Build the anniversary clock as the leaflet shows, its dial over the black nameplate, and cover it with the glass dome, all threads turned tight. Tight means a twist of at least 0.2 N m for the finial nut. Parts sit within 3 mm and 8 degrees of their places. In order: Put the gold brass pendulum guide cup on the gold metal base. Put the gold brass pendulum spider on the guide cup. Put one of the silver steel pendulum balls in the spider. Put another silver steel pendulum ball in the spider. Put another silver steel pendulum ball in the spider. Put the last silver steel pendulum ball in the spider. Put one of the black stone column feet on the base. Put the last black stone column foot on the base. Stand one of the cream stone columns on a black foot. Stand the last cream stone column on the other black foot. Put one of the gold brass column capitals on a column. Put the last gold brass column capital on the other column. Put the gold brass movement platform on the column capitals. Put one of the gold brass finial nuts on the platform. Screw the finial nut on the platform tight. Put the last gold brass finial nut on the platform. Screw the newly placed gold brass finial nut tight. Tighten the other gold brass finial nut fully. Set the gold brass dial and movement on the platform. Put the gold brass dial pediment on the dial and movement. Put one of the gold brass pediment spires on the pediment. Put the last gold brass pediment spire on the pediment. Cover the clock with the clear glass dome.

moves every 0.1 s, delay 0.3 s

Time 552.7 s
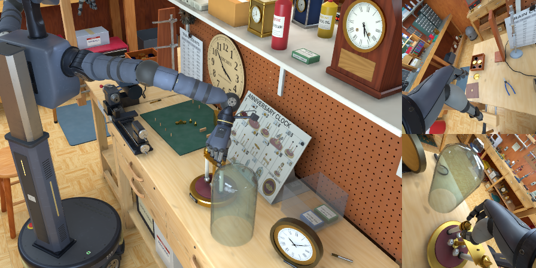C533 R520738563501600500458500409016t514525624i516567625m507545563r490543556l478541551e454666600 L355668798500600500452500412096t515512623i521394624m504394625r487393622l472396602e270656778

R499499500500451500500i499501500m500499507
R500500501500450500500m499500506r500499503
R500500501500452500500m499499503r500500502l500500503
R500500500500457500500m500500502r500500502l501500502
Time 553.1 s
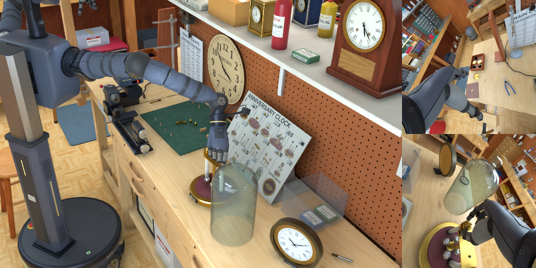C533 R520738563500600500519500402016t514525624i516567625m507544568r490541559l478540554e441651591 L355668798500600500452500412096t515512623i521394624m504394625r487393622l472396602e270656778

R500500500500462499500t500500501m500500502
R500499500501465499500r500500502l501500502
R500499499500467500500m500501502r500500502
R500500499500469500500r500500502
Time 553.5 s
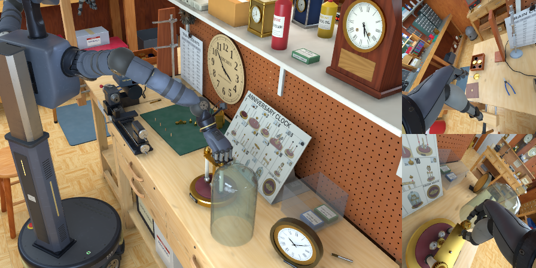C533 R520738564499600500573500432015t515525624i515568625m506543572r490541562l478539557e432649585 L355668798500600500452500412096t515512623i521394624m504394625r487393622l472396602e270656778

R500501500500469500500
R500500500500467500500r500499501
R500500500500466500500
R500500500499464500500
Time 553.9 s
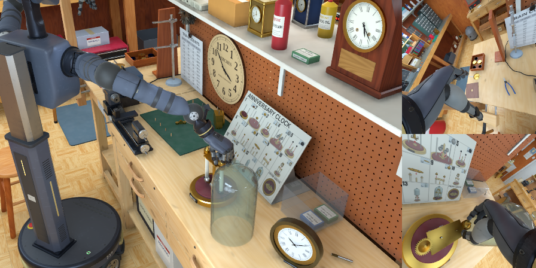C533 R520738564500600500597500476015t515525625i515568625m506544574r490541565l479539559e422660575 L355668798500600500452500412096t515512623i521394624m504394625r487393622l472396602e270656778

R501500500499460500500e522538512
R500500500500461500500
R500501501500476500500
R500500501
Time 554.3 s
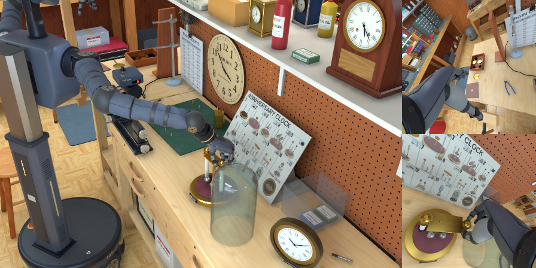C533 R520738564500600500596500527016t515525625i515568625m507544574r490540566l479539559e421679571 L355668798500600500452500412096t515512623i521394624m504394625r487393622l472396602e270656778

hold
Rt500506500i500496500
hold
Rt500506500i500496500
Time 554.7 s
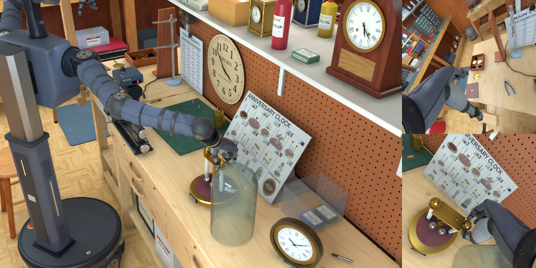C533 R520738564500600500580500560016t515525625i515568625m507544574r490540566l479539559e430686577 L355668798500600500452500412096t515512623i521394624m504394625r487393622l472396602e270656778

Rt500500499i500495500
R500500500t501506498i501496499
Rt501511497i501492498m500500498r500501498l500500498
Rt502516496i502489496m500500497r500500497
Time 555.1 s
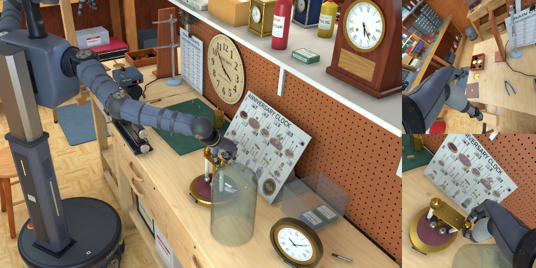C533 R520738564500600500580500559011t515529625i515566625m507544574r490540566l479539559e430686577 L355668798500600500452500412096t515512623i521394624m504394625r487393622l472396602e270656778

Rl501500497
R500500500500504500500t501514496i502488496m500500497r500500497
R500500500500520500500m500500497r500500497l501501498
R500499500500536500500m500500497l500500498e467480482
R500499500500539499500i501489497m500500497r500500497l500500498
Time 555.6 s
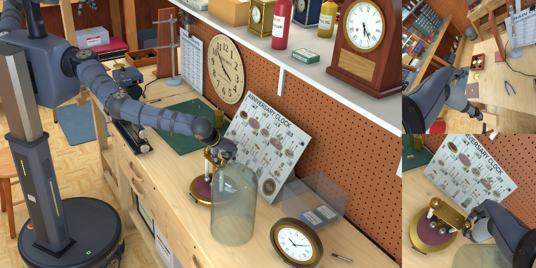C533 R520738564500600500580500559009t515530624i515564625m507544571r490540563l479539557e430686577 L355668798500600500452500412096t515512623i521394624m504394625r487393622l472396602e270656778

R500500500500536499500
R500500500501534499500t502514496m500500497r500501497l500501498e498458502
R501499500501533500500
R501499499500532500500m500500497l500501498
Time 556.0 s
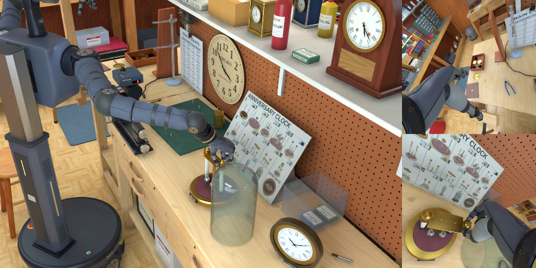C533 R520738564500600500598500520009t515530624i516564625m507544568r490540560l479539555e420678571 L355668798500600500452500412096t515512623i521394624m504394625r487393622l472396602e270655778

R501500499500532500500r499501498
R500499499501533500500e522471522
R500499499500536500500m500501499r499501499l500501499
R500500499500540499500
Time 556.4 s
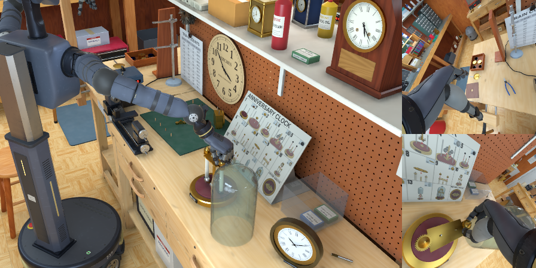C533 R520738564500600500596500471009t515530624i515564625m507544565r490541558l479540553e423659575 L355668798500600500452500412096t515512623i521394624m504394625r487393622l472396602e270656778

R500500499500544499500
R500499499500548500500r500502499
R500499498500551500500
R500500498500551500500
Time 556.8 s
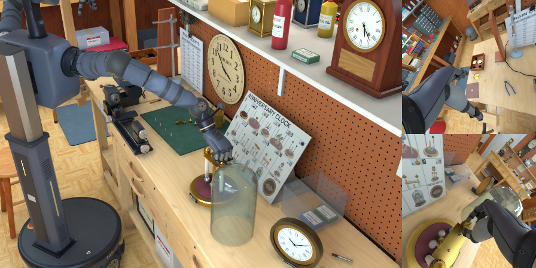C533 R520738564500600500567500426009t515530624i515564625m507545563r490542556l478541551e433649585 L355668798500600500452500412096t515512623i521394624m504394625r487393622l472396602e270656778

R500499499500548500500
R500499499501545501500
R499500499501531501500
R498499499500513500500
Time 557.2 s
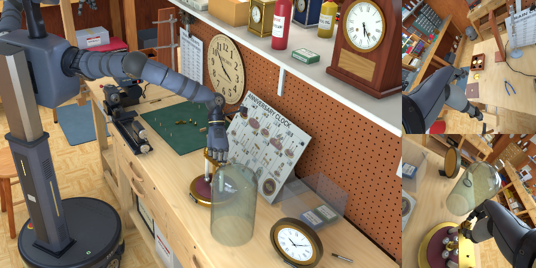C533 R520738564501600500499500400010t514529624i515563625m507545563r490543555l478542551e446656594 L355668798500600500452500412096t515512623i521394624m504394625r487393622l472396602e270656778

hold
hold
R499500499500500500500
hold
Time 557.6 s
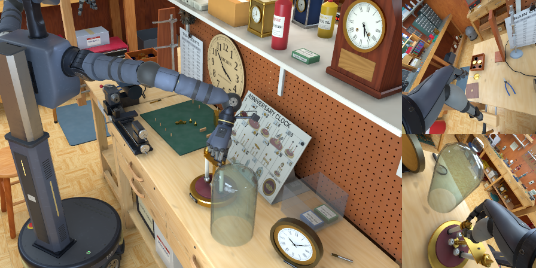C533 R520738564500600499455499411010t514529624i515563625m507545563r490543555l478542551e454667601 L355668798500600500452500412096t515512623i521394624m504394625r487393622l472396602e270656778

hold
hold
hold
Rt502508499i501495499
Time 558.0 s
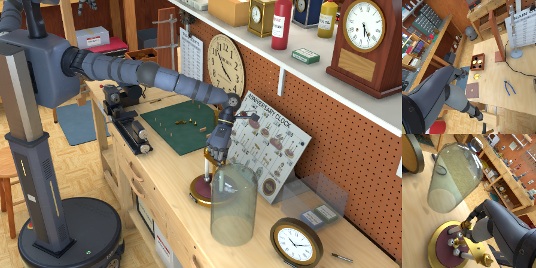C533 R520738564500600499455499411011t515529625i516563625m507545563r490543555l478542551e454667601 L355668798500600500452500412096t515512623i521394624m504394625r487393622l472396602e270656778

Rt500501500i500499500
Rt500499500i500502500
Rt500498500i500503500
R500500500t500498500i500503500
Rt500499499i500501500
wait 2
R500499500501489500500
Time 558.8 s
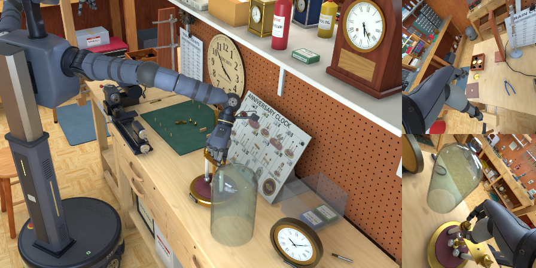C533 R519738564500600499455499411015t514525625i515566625m507545563r490543555l478542551e454667601 L355668798500600500452500412096t515512623i521394624m504394625r487393622l472396602e270656778

R501499499501470500500
R499499499500456500500i500501500m500499504r500499502l500499501
R498499500500451500500m500499507r500496504l500499503
R499499501500450500500m500499505
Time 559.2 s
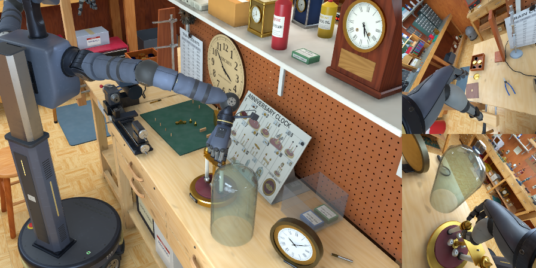C533 R520738564500600500467500406015t514525624i515566625m507545563r490543555l478542551e453665599 L355668798500600500452500412096t515512623i521394624m504394625r487393622l472396602e270656778

R500500501501450500500r500498503l500500503
R500500500501452500500i500501500m500500502r500500502
R500500500500457500500r500500502
R500500500500461499500r500500502l501500502
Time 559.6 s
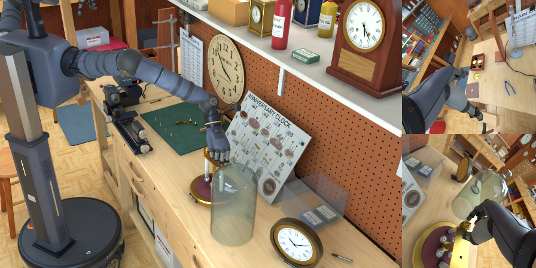C533 R520738564500600500540500408015t514525624i515567625m507544569r490540559l478541554e440651590 L354668798500600500452500412096t515512623i521394624m504394625r487393622l472396602e270656778

R501500500500465499500m499500502r500500502
R500499499500468499500m499500502r500500502
R500500499500469500500r500500502l500500502
R500500500500469500500m500500502r500500502
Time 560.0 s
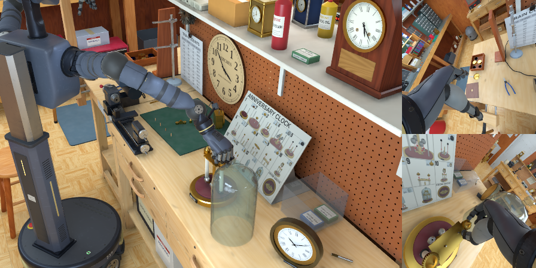C533 R520738564500600500587500450015t515525624i516568625m507544570r490540562l478541556e429651581 L355668798500600500452500412096t515512623i521394624m504394625r487393622l472396602e270656778

R500500500500467500500m500500502r500500502
R500500500499466500500m500500502r500500502l500499501
R500500500499464500500
R501500501499461500500r500501501e525536512
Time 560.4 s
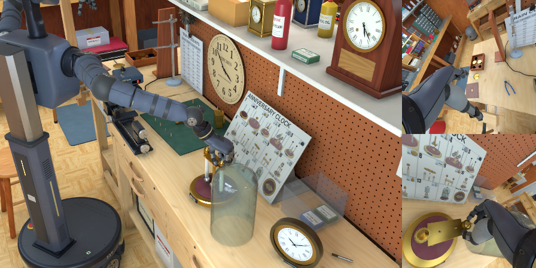C533 R520738564500600501600500495016t514525624i516568625m506543573r490540564l478541558e420666572 L355668798500600500452500412096t515512623i521394624m504394625r487393622l472396602e270656778

R500500500500462500500l501499501
R500500500500476500500
R499500501499491500500
hold
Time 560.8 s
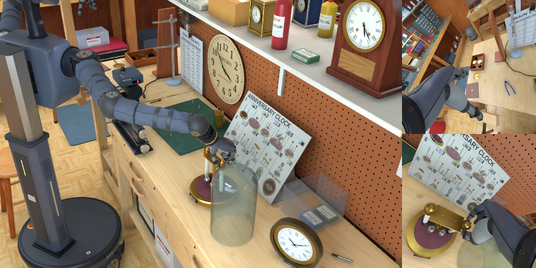C533 R520738564500600500587499549016t514525624i516568625m506543574r490540566l478540559e424684573 L355668798500600500452500412096t515512623i521394624m504394625r487393622l472396602e270656778

Rt500503500i499497500
R500500499t500504500
Ri500496500
Rt500503500i500496500
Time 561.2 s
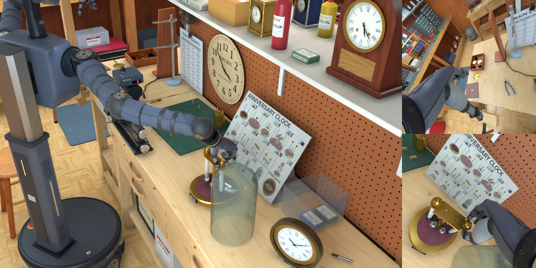C533 R520738564501600500579500562015t514525624i516568625m506543574r490540566l479539560e430686577 L355668798500600500452500412096t515512623i521394624m504394625r487393622l472396602e270656778

Rt500499500i500496500
Rt500501500i500499500
Rt501506498i501494498m500500499r500500499l500500499
Rt502511497i502490496m500500497r500500497l500500497
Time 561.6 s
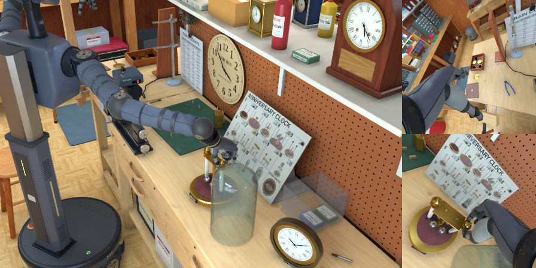C533 R520738564500600500579500561011t515528624i515565626m506543574r490540566l479539560e431686577 L355668798500600500452500412096t515512623i521394624m504394625r487393622l472396602e270656778

R500500500500503500500t502512497i502488496l501500497
R500499500500518500500t501511497m500500497r500500497
R499499499500535500500m500500497r500500497l501501498e466483481
R499499500500540500500t501512497m500500497l500500498
R499499500501537499500m500500497r500500497l500500498
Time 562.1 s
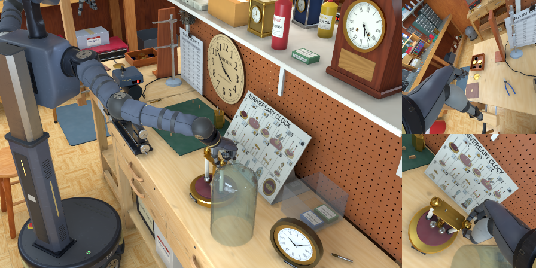C533 R520738564500600500580500560009t515529624i516563625m506544572r490540564l479539557e430686577 L355668798500600500452500412096t515512623i521394624m504394625r487393622l472396602e270656778

R500499500501535499500m500500497r500500497l500500498e494458500
R500499500500533500500
R500499500500532500500m500500497r500501497l500501498
R500499500500532499500
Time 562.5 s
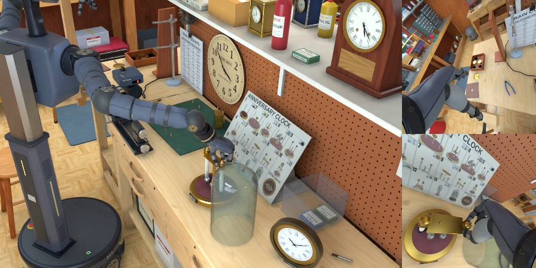C533 R520738564500600500599500510009t514530624i516564625m506544568r490540561l479539555e419676571 L354668798500600500452500412096t515512623i521394624m504394625r487393622l472396602e270655778

R500499499500533500500e521470521
R500499499501536500500t502511497m500501498r500501499l500501499
R500499499500538499500
R500499499500542500500
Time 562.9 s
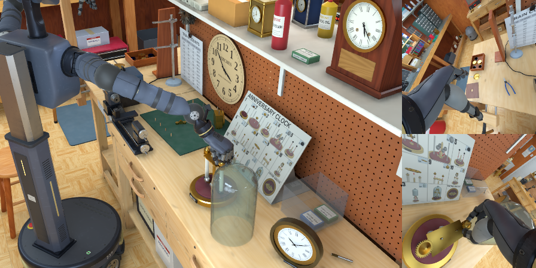C533 R520738564500600500592500462009t514529624i516564625m506544565r490541558l479540552e424656577 L355668798500600500452500412096t515512623i521394624m504394625r487393622l472396602e270656778

R500499499500548500500i501490497r499501499l500501499
R500499499500550500500
R500499499500550500500
R499499499500549500500t503513497r500501499
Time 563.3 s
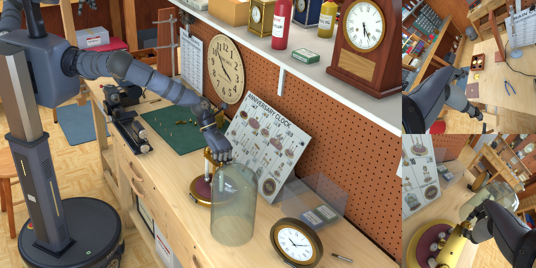C533 R520738564500600500557500418010t515529624i516563625m506545563r490542557l478541552e434651585 L355668798500600500452500412096t515512623i521394624m504394625r487393622l472396602e270656778

R499499499500547500500
R499499500501533500500
R499499500501514500500
hold
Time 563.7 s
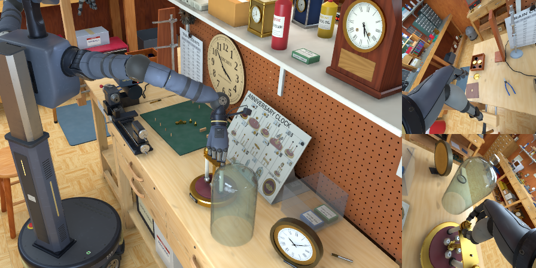C533 R520738564501600500485500401010t514528624i516563625m506545563r490542556l478542551e448660595 L355668798500600500452500412096t515512623i521394624m504394625r487393622l472396602e270656778

hold
Rt503512497i501492498
Rt501505499i500497499
Rt499500500i500501500
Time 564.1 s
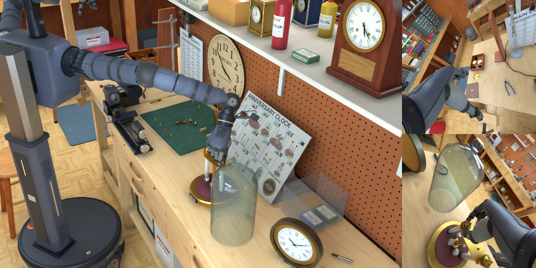C533 R520738564500600500457500410010t514529624i516563625m506545563r490543556l478542551e453667600 L355668798500600500452500412096t515512623i521394624m504394625r487393622l472396602e270656778

Rt500498500i500502500
Rt500498500i500502500
hold
R500500500500499500500
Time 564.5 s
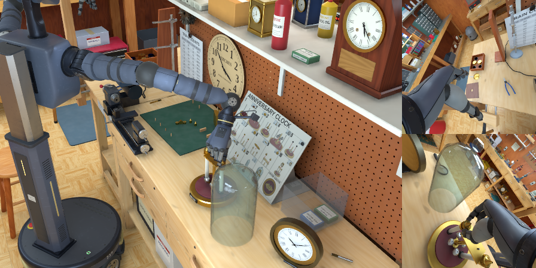C533 R520738564500600500457500410011t514528624i515564625m506545563r490543556l478542551e453667600 L355668798500600500452500412096t515512623i521394624m504394625r487393622l472396602e270656778

R501500500500486500500
R500500500500467500500i500499500
R499499500500455500500i500501500m500499502r500499502l500499501
R499499500500451500500m500499505r500498504l500498503
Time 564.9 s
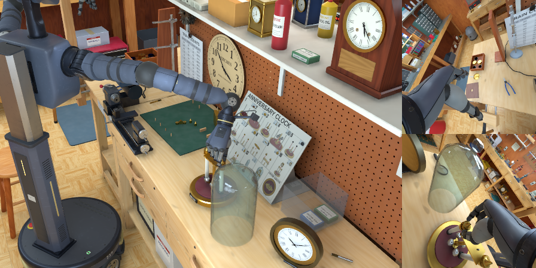C533 R520738564500600500458500409015t514525624i515566625m506545563r490543556l478542551e453667599 L355668798500600500452500412096t515512623i521394624m504394625r487393622l472396602e270656778

R499499500500451500500
R500500501501451500500m500500502l501499502
R501501501501453500500m500500501r500500502l501500502
R500500500500458499500i500501500m500500502r500500503
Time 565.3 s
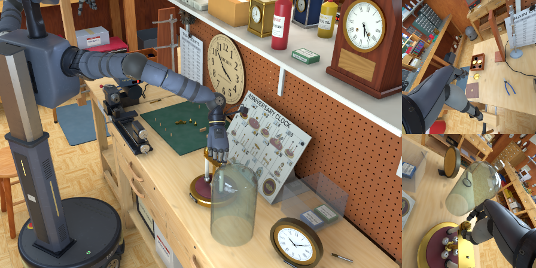C533 R520738563500600500517500402015t514525624i515566625m506544565r490542557l478541552e442654591 L355668798500600500452500412096t515512623i521394624m504394625r487393622l472396602e270656778

R500499500500462499500t500499500r500500502
R500499500500465499500m500500502r500500502l500500502
R501500500500468499500m500500502r500500502
R501500499500469500500m500500502
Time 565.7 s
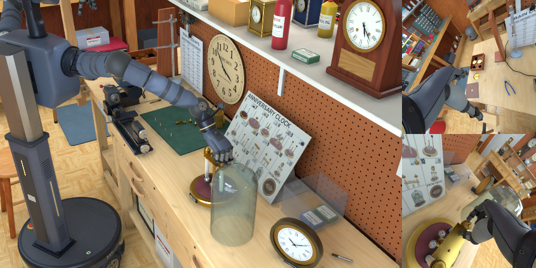C533 R520738564500600500581500442014t515526624i515567625m506543568r490541561l478540555e428652580 L355668798500600500452500412096t515512623i521394624m504394625r487393622l472396602e270656778

R500500499500468500500m500500502r500500502l500500502
R499500500500466500500m500500502r500500502
R500500501499465500500m500500502
R501500500499462500500m500500502r500500502l501500501e515542508
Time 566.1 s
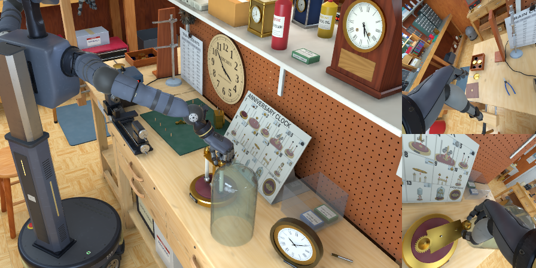C533 R520738564500600500599500487015t514525624i515568625m506543571r490541563l478540557e419668571 L355668798500600500452500412096t515512623i521394624m504394625r487393622l472396602e270656778

R500500500499459501500m500500502r500499501
R500501501500468500500
R500500501500485500500m500501501l500499501
hold
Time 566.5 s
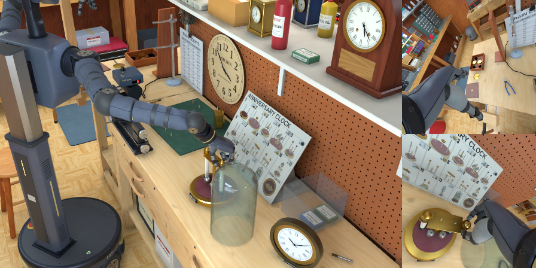C533 R520737564500600500594500534015t514525624i515568625m507543573r490541565l478540558e422682572 L354668798500600500452500412096t515512623i521394624m504394625r487393622l472396602e270655778

Rt501501500i500501500
Rt501505500i500497501
hold
Rt500505500
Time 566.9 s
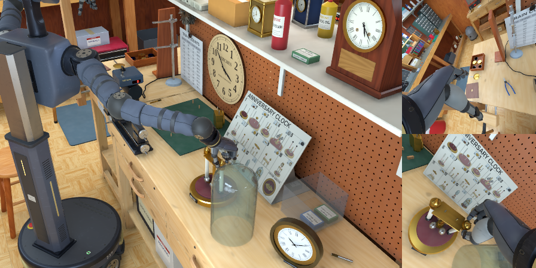C533 R520738564500600500580500560016t514525624i515568625m507544574r490540566l479539559e430686577 L355668798500600500452500412096t515512623i521394624m504394625r487393622l472396602e270655778

Rt500499500i500494500
Ri500493500
Rt500504499i500495499
Rt500509498i501491497m500500498r500501498l501500498
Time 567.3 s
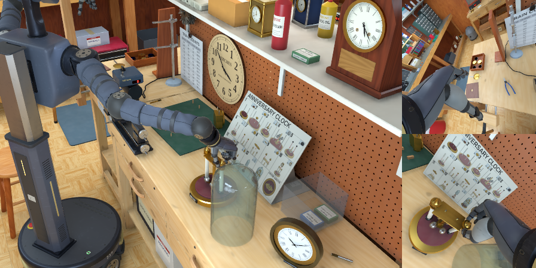C533 R520738564500600500581500559011t515529625i516566626m507544574r490540566l478539560e430686577 L355668798500600500452500412096t515512623i521394624m504394625r487393622l472396602e270655778

Rt501514496i502487495m500500497r500500497
R499500499500512500500t501514496l501500497
R500500499500530500500i502486496m500500497r500500497
R499500499500538499500i502487496m500500497r500500497l501500497e470477482
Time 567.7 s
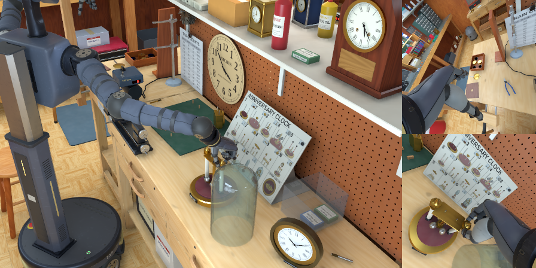C533 R520738564500600500581500559010t515528624i515564626m507544574r490540566l479539559e430686577 L355668798500600500452500412096t515512623i521394624m504394625r487393622l472396602e270655778

R499499499500537499500t501514497m500500497r500500497
R500500500500535500500t501513497m500500497r500500497l500500498
R500500500500533500500m500500497r500500497l500500498
R500499499501532499500
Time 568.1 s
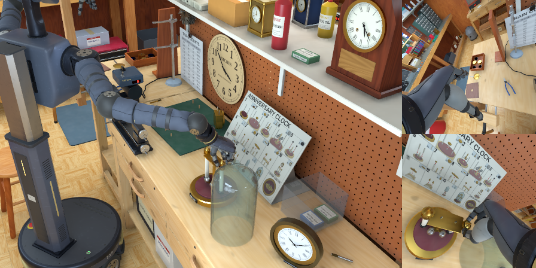C533 R520738564500600500596500527009t515529624i515563626m507544570r490540562l479539556e421681571 L355668798500600500452500412096t515512623i521394624m504394625r487393622l472396602e270656778

R500500499501532499500m500500497r500501498l500501498
R500500500500533500500
R500500500500535500500
R500500499500538500500m500501498r499501499l500501499
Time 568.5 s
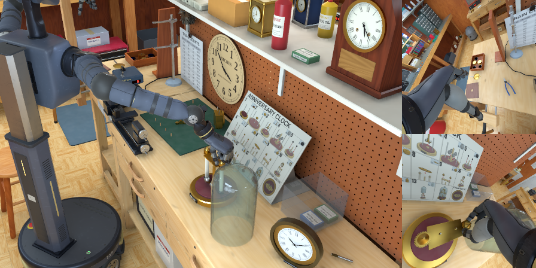C533 R520738564500600500597500477009t515529624i515563626m507544566r490540559l479539553e421663573 L355668798500600500452500412096t515512623i521394624m504394625r487393622l472396602e270656778

R500499499501542500500
R500499499501546500500
R500500499500549500500t501514496r500501499l500501499
R499500499500550500500
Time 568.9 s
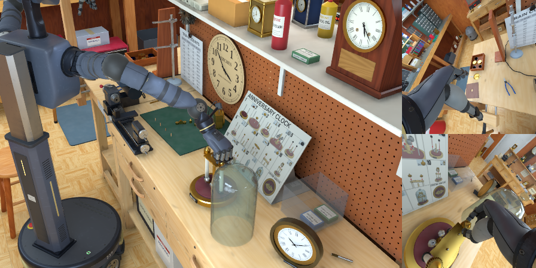C533 R520738564500600500572500431009t515529624i515563626m507544564r490541557l479540552e430651582 L355668798500600500452500412096t515512623i521394624m504394625r487393622l472396602e270656778

R499500499500549500500
R500500499500546500500
R499499500500539501500
R499500500500522501500
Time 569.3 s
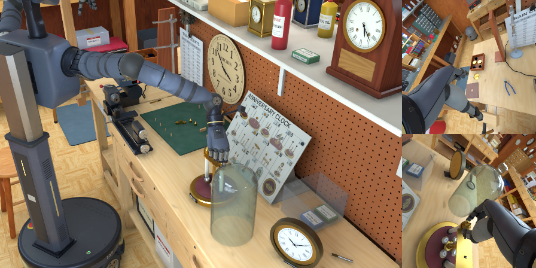C533 R520738564501600500508500400010t515529625i515563625m507545563r490542556l478542551e443656591 L355668798500600500452500412096t515512623i521394624m504394625r487393622l472396602e270656778

hold
hold
Rt504515496r500501500
Rt502510498i501492498
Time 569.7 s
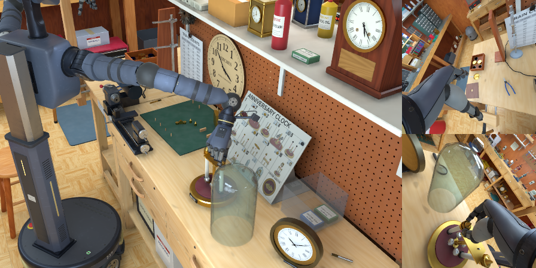C533 R520738564500600500455500411010t514529624i515563625m507545563r490542556l478542551e454668600 L355668798500600500452500412096t515512623i521394624m504394625r487393622l472396602e270656778

Rt500502500i500498500r499500500
Rt499499500i500501500r500499500
Rt499498500i500502500
Rt499497500i500504500
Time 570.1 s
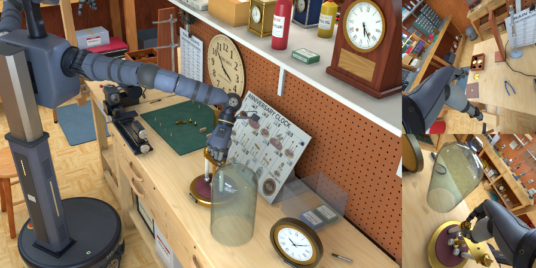C533 R520738564500600500455500411010t515529625i515563625m507545563r490543556l478542551e454669600 L355668798500600500452500412096t515512623i521394624m504394625r487393622l472396602e270656778

hold
hold
Ri500502500m500499503r500499502l500499501
Rt501500499m500499507r500499506l501498505
